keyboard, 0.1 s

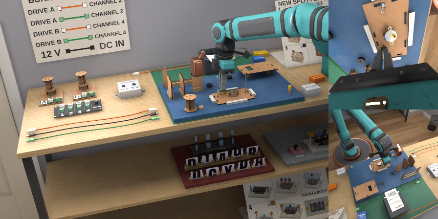R 165 754 1517, -8 100 -1, 20 0 -98, 6. Camera 808, -4 48 88, 100 8 0

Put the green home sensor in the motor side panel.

> a1 f1 x6
